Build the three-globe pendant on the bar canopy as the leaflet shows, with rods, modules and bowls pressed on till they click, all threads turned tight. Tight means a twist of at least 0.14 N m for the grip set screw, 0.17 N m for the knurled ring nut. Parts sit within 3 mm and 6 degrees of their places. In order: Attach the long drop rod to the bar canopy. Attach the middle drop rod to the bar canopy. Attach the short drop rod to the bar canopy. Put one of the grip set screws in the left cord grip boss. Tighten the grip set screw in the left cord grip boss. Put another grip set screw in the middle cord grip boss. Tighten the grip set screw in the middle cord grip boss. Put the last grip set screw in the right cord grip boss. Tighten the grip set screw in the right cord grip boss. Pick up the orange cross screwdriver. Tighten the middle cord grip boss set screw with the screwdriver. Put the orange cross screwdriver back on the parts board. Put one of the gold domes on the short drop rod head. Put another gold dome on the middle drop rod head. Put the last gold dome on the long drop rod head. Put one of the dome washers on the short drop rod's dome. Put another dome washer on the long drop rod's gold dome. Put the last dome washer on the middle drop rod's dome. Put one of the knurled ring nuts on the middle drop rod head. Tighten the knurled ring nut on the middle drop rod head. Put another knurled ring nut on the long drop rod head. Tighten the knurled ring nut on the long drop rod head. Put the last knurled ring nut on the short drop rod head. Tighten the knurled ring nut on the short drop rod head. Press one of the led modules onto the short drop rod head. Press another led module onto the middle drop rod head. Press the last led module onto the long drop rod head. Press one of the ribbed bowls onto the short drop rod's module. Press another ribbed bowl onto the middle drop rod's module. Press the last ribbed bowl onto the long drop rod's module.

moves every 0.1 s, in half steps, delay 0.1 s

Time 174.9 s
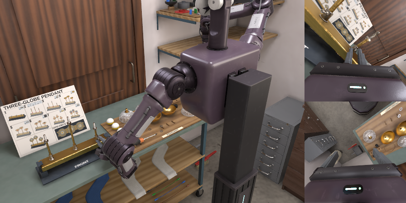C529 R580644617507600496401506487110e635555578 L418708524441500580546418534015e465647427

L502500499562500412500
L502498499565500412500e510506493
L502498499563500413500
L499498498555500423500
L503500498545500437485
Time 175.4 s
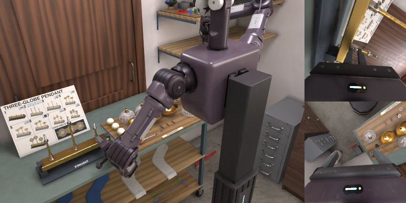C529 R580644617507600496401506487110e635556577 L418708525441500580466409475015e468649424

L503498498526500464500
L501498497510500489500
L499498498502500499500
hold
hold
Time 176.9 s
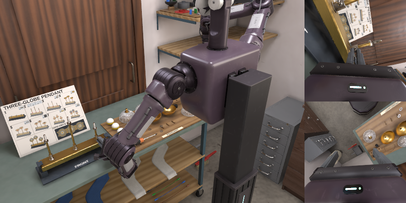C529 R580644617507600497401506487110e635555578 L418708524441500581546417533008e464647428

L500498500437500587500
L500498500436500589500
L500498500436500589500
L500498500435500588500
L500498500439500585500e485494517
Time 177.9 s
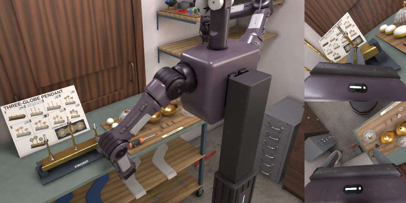C529 R580644617506600497401506487110e635555577 L418708524440500580559568544008e459645432

hold
hold
L503498498504500495500
L503498498522502471500
L503498498540502445500
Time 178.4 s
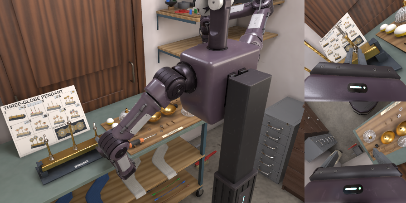C529 R580644617507600497401506487110e635555577 L418708525440500580559568544015e459645432

L502500499553500425500
L502500499561500415500
L502498499563500413500
L502498499563500413500
L502498499565500412500e508504495
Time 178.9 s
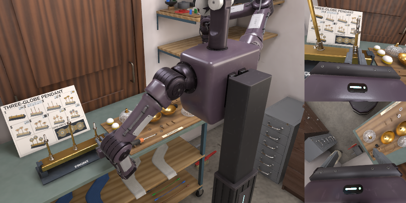C529 R580644617506600497401506487110e635555577 L418708525441500581580488559015e462646429

L501500497564500411500
L499498498564500411500
L502498499563500413500
L502498499563500413500
L502500499565500412500
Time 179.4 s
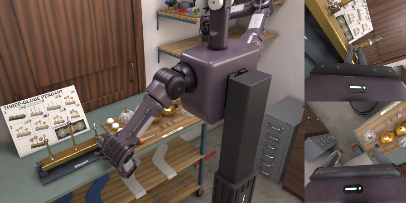C529 R580644617507600497401506487110e635555577 L418708525441500581524404517015e466648426

L502498499565500412500e513506494
L501498497561500415500
L501498497555500423500
L503500498547500436500
L502498499528500463500
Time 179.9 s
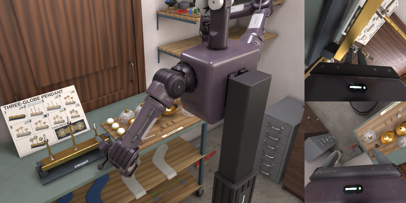C529 R580644617507600497401506487110e635555578 L418708524441499580450422462015e470650424

hold
hold
L499498498500500500485
hold
L502498499
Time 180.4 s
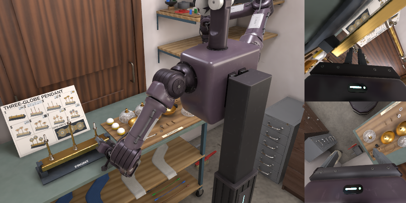C529 R580644617507600496401506487110e635555578 L418708525441499580442431456015e471650423

hold
hold
hold
L502498499496500505500
L502498499478500529500
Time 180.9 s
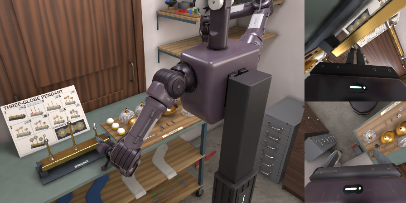C529 R580644617507600497401506487110e635555578 L418708525441499580442431456008e471650423

L502498499460500555500
L502498499447500573500
L502498499440500584500
L502498499436500589500e479492516
L502498499435500588500
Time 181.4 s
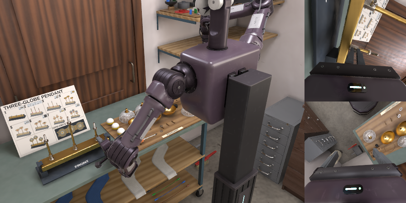C529 R580644617507600497401506487110e635555578 L418708525441500580489401491008e468649425

L502498499437500587500
L502498499437500587500
L502498499436500589500
L502498499436500589500
L502498499435500588500
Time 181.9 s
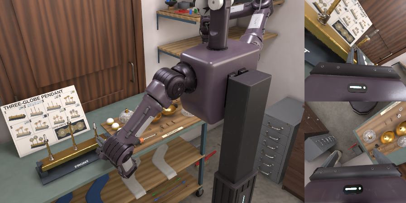C529 R580644617507600497401506487110e635555577 L418708525440500580564439547008e464647428

L502498499435500588500
L502498499435500588500e485494517
L502498499439500585500
L502498499445502577500
L502498499453502564510
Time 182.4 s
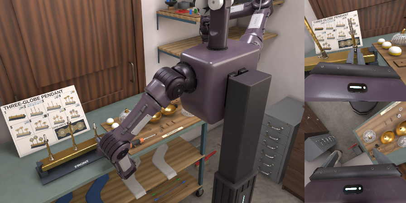C529 R580644617507600497401506487110e635555577 L418708525440500580571545553008e460645432

L502498499472500537507
L502498499492500513500
hold
hold
hold
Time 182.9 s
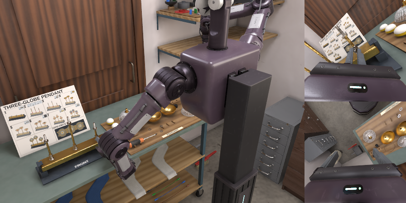C529 R580644617506600497401506487110e635555577 L418708525441500581558569543015e459645432

L502498499504500495500
L502500499522500471500
L501500497540500445500
L501498497552500426500
L502498499560500416500
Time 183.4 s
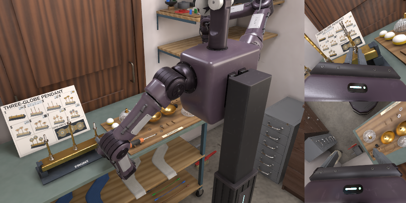C529 R580644617507600496401506487110e635555578 L418708525441500580574539555015e461645431

L502498499565500412500e507506496
L502498499565500412500
L502498499563500413500
L502500499565500412500
L501500497565500412500
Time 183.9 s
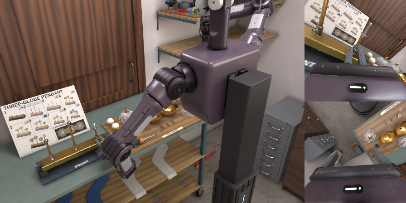C529 R580644617507600497401506487110e635556577 L418708525441500581569449551015e463647429

L501498497564500411500
L503498498562500412500
L502498499563500413500e511506495
L502498499565500412500
L502498499563500413500
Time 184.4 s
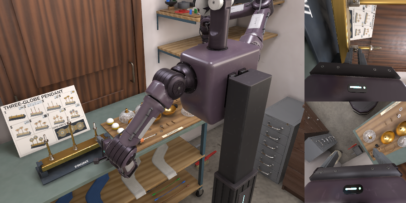C529 R580644617507600497401506487110e635555577 L418708525441500580499400499015e467648426

L501500497557500422500
L501498497547500436485
L501498497526500464500
hold
hold
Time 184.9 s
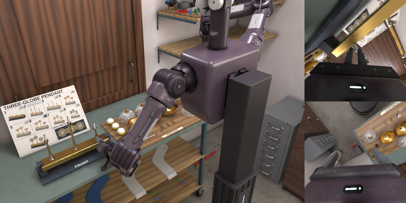C529 R580644617507600497401506487110e635555578 L418708524441500580442431457015e471650423

L500498500500500500500
hold
L502498499496500505500
L502498499478500529500
L500498500460500555500
